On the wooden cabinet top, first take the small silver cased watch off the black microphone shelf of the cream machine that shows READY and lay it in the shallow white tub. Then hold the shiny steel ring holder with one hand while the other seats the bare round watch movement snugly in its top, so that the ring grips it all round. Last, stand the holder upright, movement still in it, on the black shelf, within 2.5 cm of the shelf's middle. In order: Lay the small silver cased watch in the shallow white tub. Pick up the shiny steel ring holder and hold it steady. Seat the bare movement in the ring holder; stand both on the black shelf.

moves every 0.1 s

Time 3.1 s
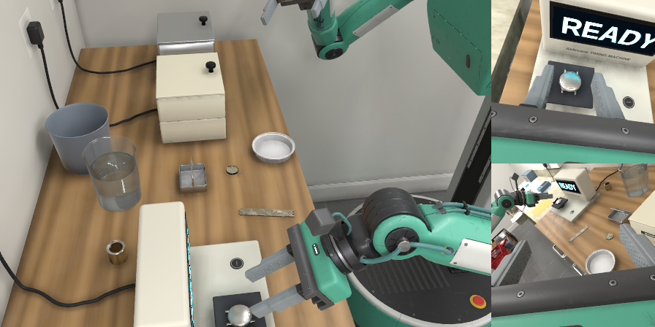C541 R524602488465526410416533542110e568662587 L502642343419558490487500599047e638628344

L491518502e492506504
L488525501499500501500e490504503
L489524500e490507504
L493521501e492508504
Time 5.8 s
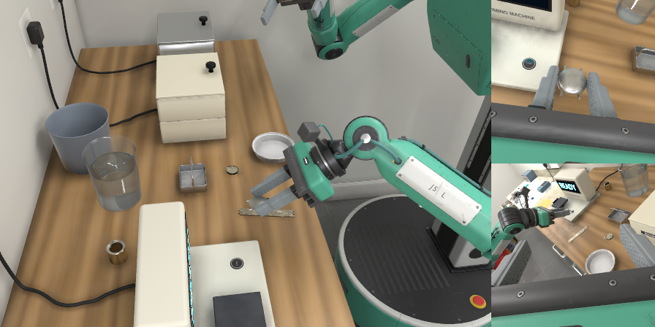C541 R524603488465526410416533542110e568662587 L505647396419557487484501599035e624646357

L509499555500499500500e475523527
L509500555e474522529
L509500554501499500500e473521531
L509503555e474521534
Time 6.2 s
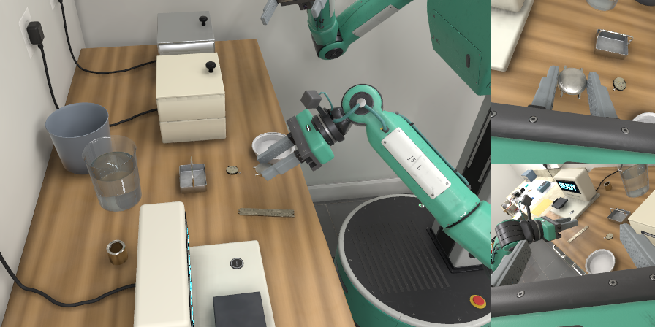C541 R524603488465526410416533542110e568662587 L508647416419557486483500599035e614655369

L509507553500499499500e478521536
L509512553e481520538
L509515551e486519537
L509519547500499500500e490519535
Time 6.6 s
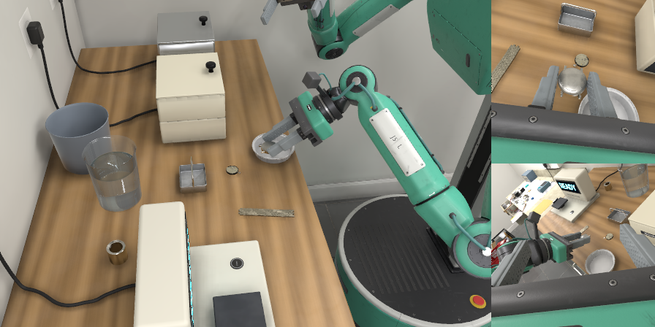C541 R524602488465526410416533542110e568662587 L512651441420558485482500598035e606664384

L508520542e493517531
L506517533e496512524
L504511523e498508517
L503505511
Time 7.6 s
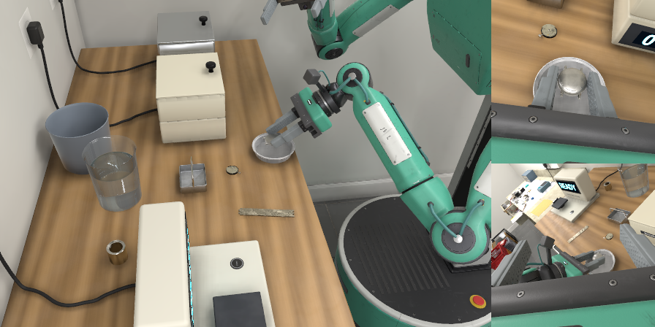C541 R524603488465526410416533542110e568662587 L515659456420558484481500598035e604670395

hold
hold
hold
L501507500
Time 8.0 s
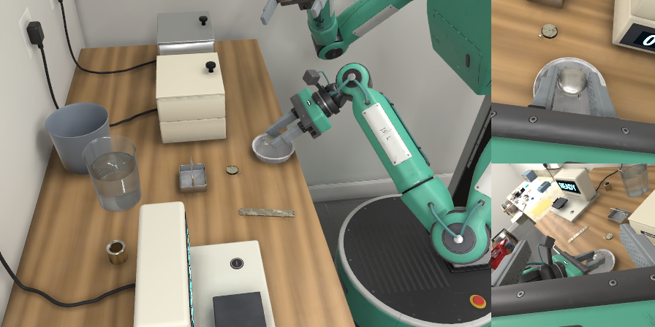C541 R524603488465526410416533542110e568662587 L515659456420558484481500598035e604670395

L502515501
L502517501
L501513501500500500510
L501506501500500500507
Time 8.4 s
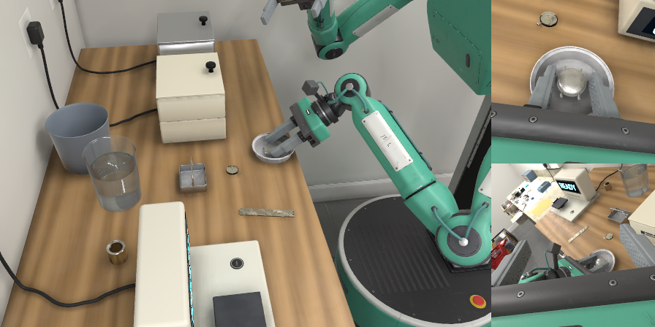C541 R524602488465526410416533542110e568662587 L515666456420558484481500598044e607671394

hold
hold
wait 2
L500489500
L498477498
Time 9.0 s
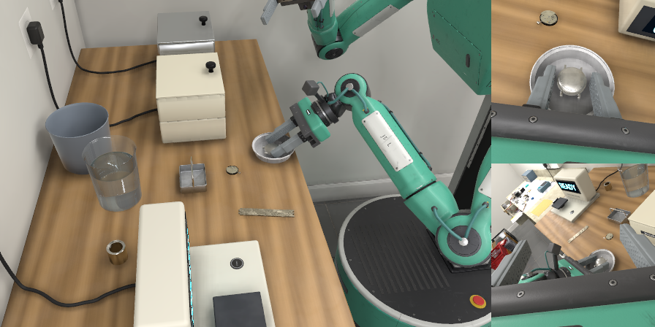C541 R524603488465526410416533542110e568662587 L515665456420558484481500598042e607671395

L489469488500497501500
L479470476500494501500
L470476467501491500500
L466483462500490500500e482488498
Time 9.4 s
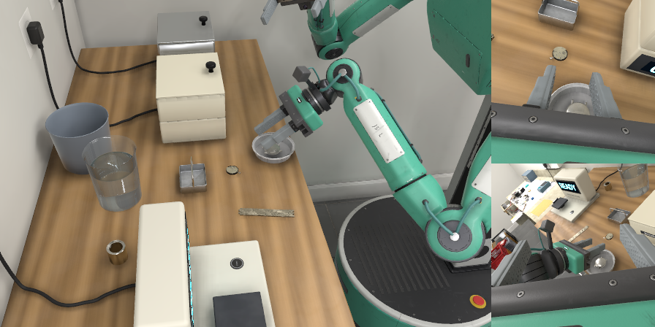C541 R524603488465526410416533542110e568662587 L507653447421557478473500596042e599666394

L464489460500489500500e484489499
L464492460500489500500e485489498
L463494460500489500500e484488498
L463497460500489500500e484488499
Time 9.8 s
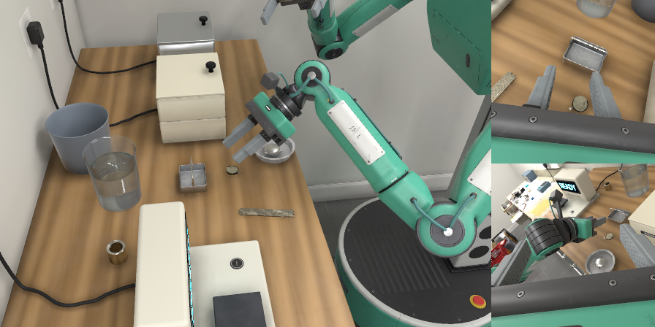C541 R524602488465526410416533542110e568662587 L491650431426558466458500591042e592661393

L464498460500489501500e484487500
L463498459500489501500e483486501
L463499459500490500500e481486503
L464500461500490500500
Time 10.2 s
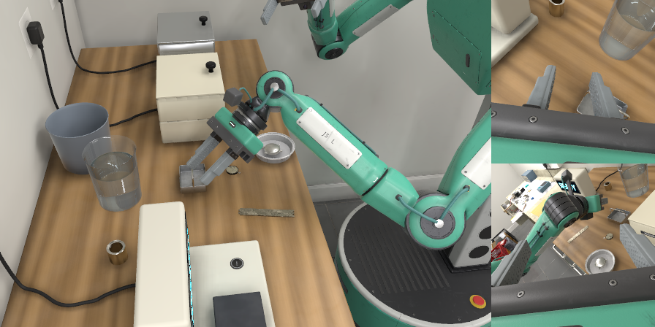C541 R524603488465526410416533542110e568662587 L475650414432558455445500583042e585655393

L465500462499490501500
L467501464499490501500
L469503465500491500500
L470504468500491500500
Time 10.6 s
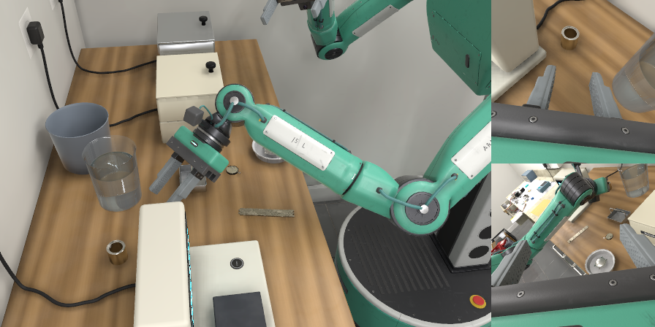C541 R524603488465526410416533542110e568662587 L461651400438557446434500575042e576648396

L472505470500492501500
L475506473500493501500
L480505478500494500500
L485504483500495500500
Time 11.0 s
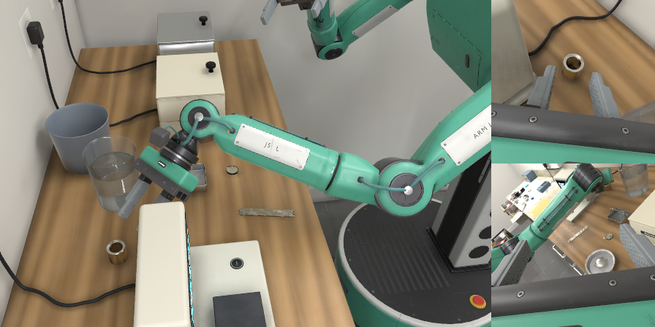C541 R524603488465526410416533542110e568662587 L450654387445558440426500567042e568640400

L493502492
hold
hold
hold
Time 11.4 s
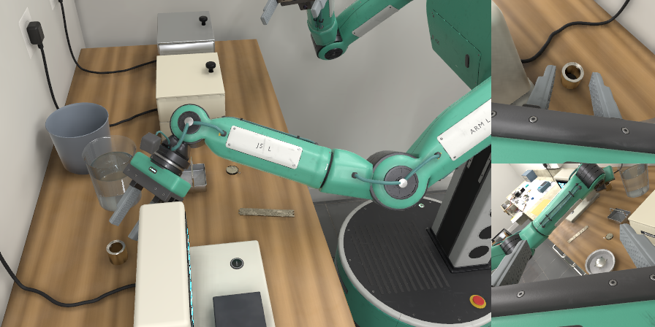C541 R524602488465526410416533542110e568662587 L447654384447558438424499565042e567639401

hold
hold
L498507498499500500500
L495515495
L494521494
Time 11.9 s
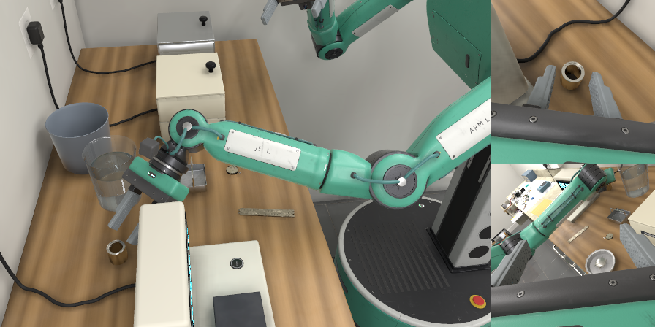C541 R524602488465526410416533542110e568662587 L445658383447557438424500565042e566639402

L494521494
L496517496
L499511498
L501505500
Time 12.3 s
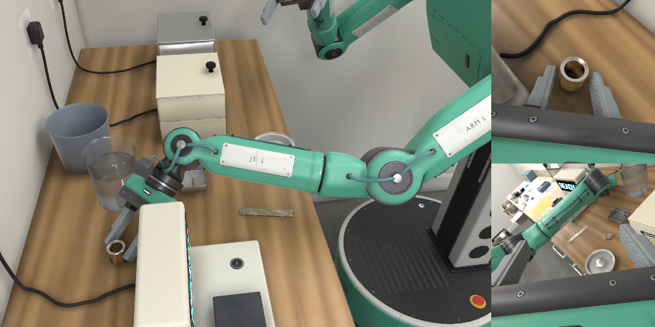C541 R524603488465526410416533542110e568662587 L443665381447557438424500565042e565639404

L501501500500499500500
hold
L501498500500500500478
L502498500
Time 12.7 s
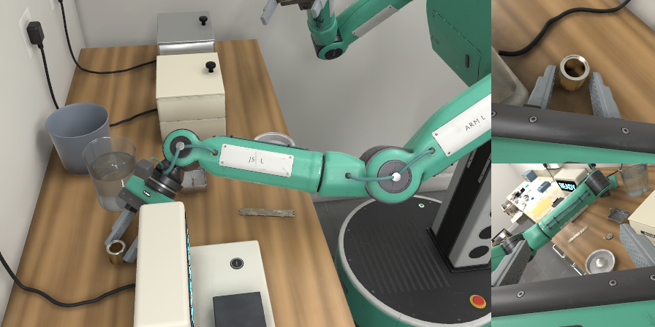C541 R524602488465526410416533542110e568662587 L443666381447557437424500564042e565638404

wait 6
L501498501
hold
hold
hold
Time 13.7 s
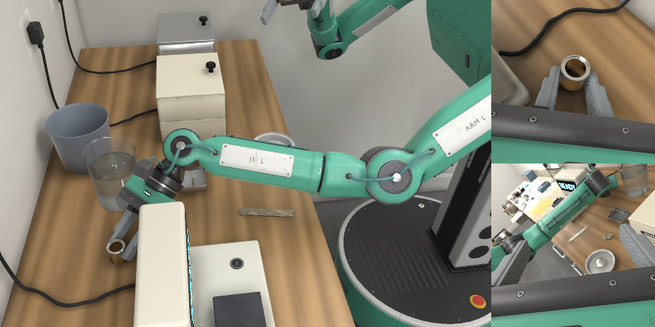C541 R524603488465526410416533542110e568662587 L443666381447557437424500565031e565638404

R497507494502503500495 L508490507
R492516486504507499486 L515481515
R488525478507510498500 L526474521500503500500
R484531473508513497490 L535473523500507500500
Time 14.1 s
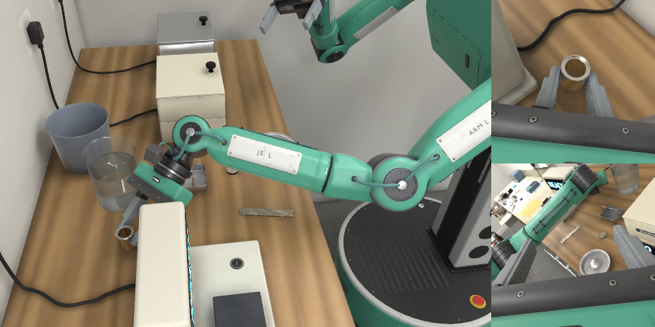C541 R520609483458531415420532551096e567664582 L449660386446557438425500566031e569642401

R482534470509514497500 L543481519500512500500
R483535470510515497491 L545490513500517500500
R482535470511515497500 L545497509500520500500e547522464
R483534471510515497491 L543499507500520500500
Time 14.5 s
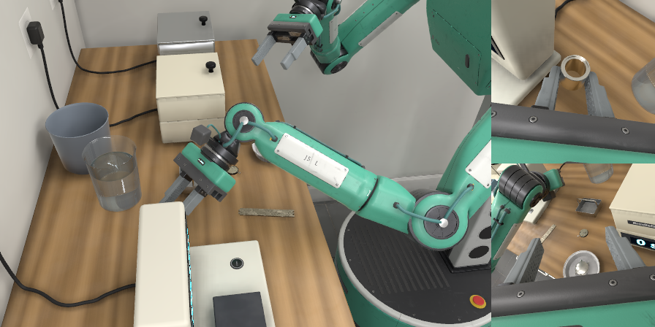C541 R512624470444544430434527570077e567666568 L467654393433557452441500581031e586652387

R485531473509514498500e486489482 L539500507500518500500
R487528475508513498500e456457512 L536499506500517500500
R485528477508513498491e436429522 L536499507500517500500
R482531479509514497500e442426505 L538500508500518500500
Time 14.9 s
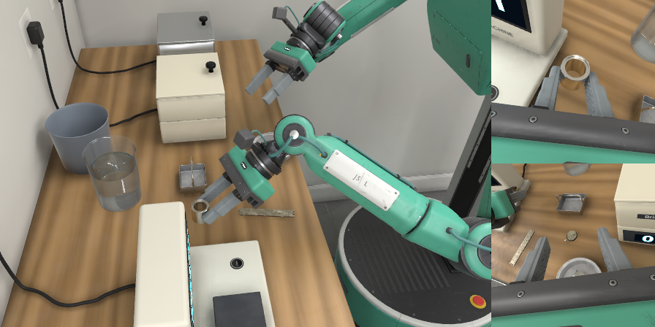C541 R506637458433554448450519584059e552651568 L482655395424557470463500593031e603654373

R481534476509515497490e459441479 L541500508500520500500
R483533473510515497500e476460461 L543499507500520500500
R485533472510514496492e487473452 L544499508500520500500
R486530474509513496500e491473451 L544499509500520501500
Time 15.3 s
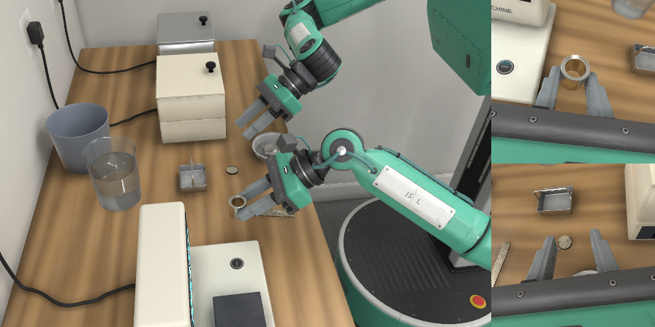C541 R498651447427563472470508595041e539632554 L499655398418557492490500600031e623648359

R488526479507512497496e493472457 L545500509500521500500
R492518485505508499500e495475467 L544499509500520500500
R496511492503505499500e498485479 L544499509500520500500
R498504497e500494489 L545499509500519500500
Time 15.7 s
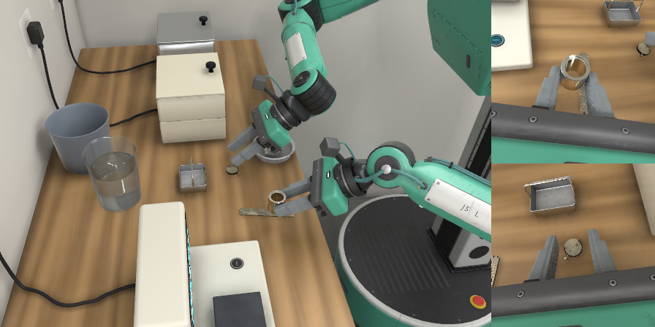C541 R494661439426566487483500599037e537622540 L518656401419557516519500598031e642631346

Re500498497 L539499508500517500500
L529499506500512500500
L518499503500508500500
L508499502
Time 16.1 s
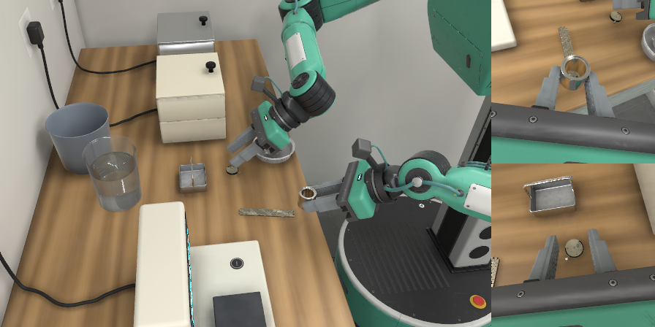C541 R494661439426567488483500599037e537621540 L530655403423557529536500593031e651612339

hold
L501499501
hold
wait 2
R502498502
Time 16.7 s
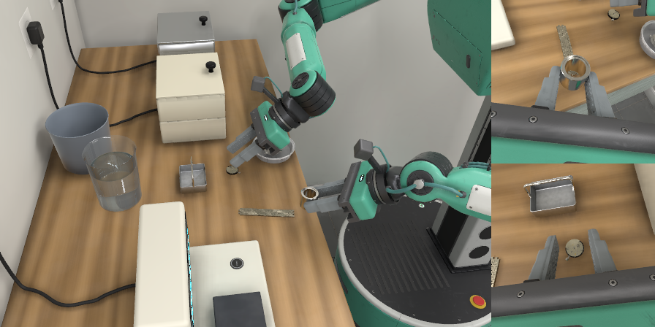C541 R494661439427567487483500599037e537621540 L531656403424557531538500593031e651611338

L501500502
hold
hold
hold
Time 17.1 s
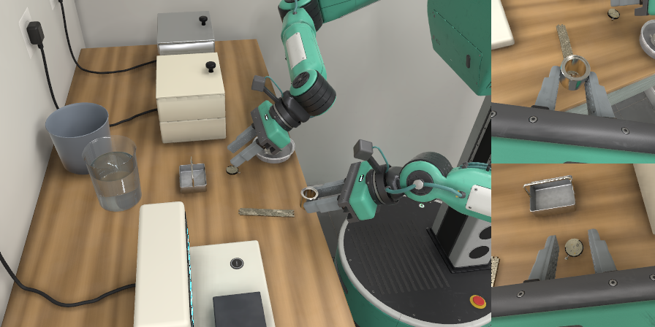C541 R494661439427567487483500599037e537621540 L531656404424557531538500593031e651612339

R499509500e500497497
R497518498e499494494
R497518498e499493493
R499512499e499494495
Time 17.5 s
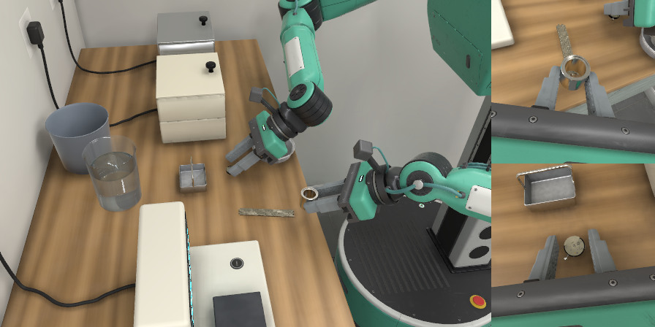C541 R493667438427567488483500599037e537620538 L531656404424557531538500593031e651612339

R500505501
hold
L501498501
R501499501500500500484
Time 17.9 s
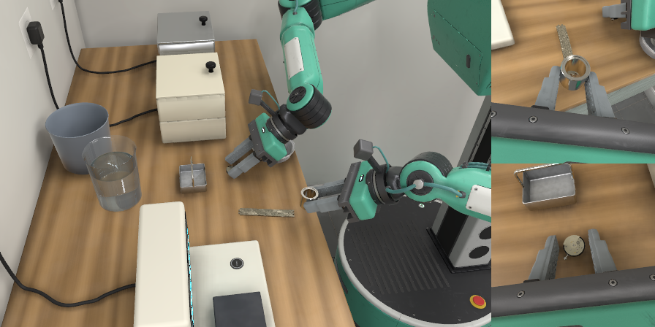C541 R493668438427567487483500599037e536619538 L531656404424557531538500593031e651612339

hold
hold
hold
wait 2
R501489500500498500500e496487499
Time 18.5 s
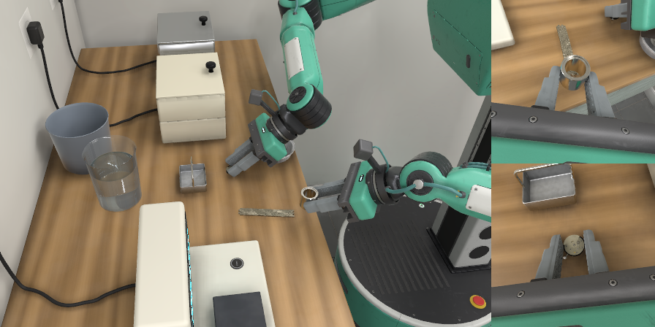C541 R493668438427567487483500599026e536619538 L531656404424557531538500593031e651612339

R503479498500496500500e493476501
R505477494499490500500e492476506
R508483491499485500500
R508489489498482500500
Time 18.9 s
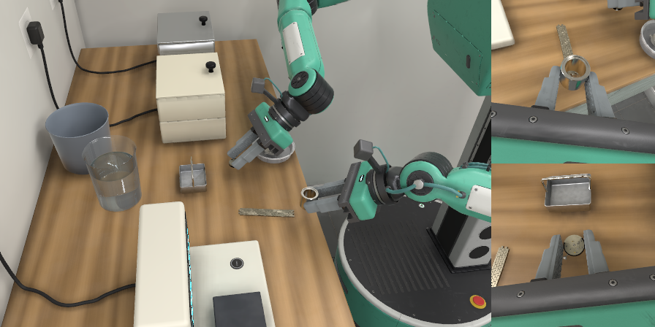C541 R495660435430566475467501594026e533610541 L531656404424557531538500593031e651612338

R508491489498481500500
R509493489498481501500
R509492490498481501500
R510493490498481500500
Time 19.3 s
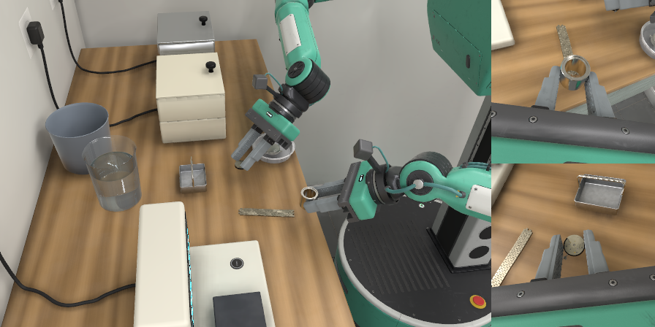C541 R499657430439565455443503582026e532608547 L531656404424557531538500593031e651612338

R509493490498481500500
R509494490498481501500
R509494491499481501500
R510494491499481500500
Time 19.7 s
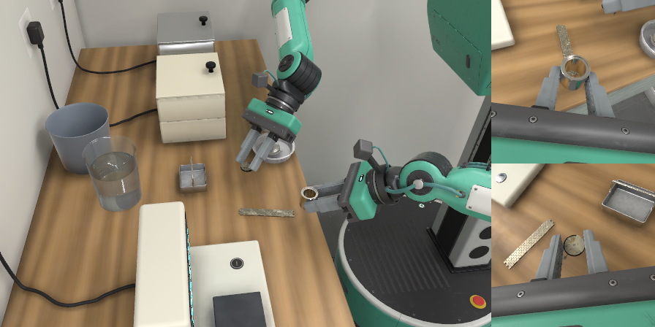C541 R502655426453564439423504563026e531606552 L531656404424557531538500593031e651612338

R510493491498481500500
R510493492498481500500
R510494493499481500500
R511494493499481500500
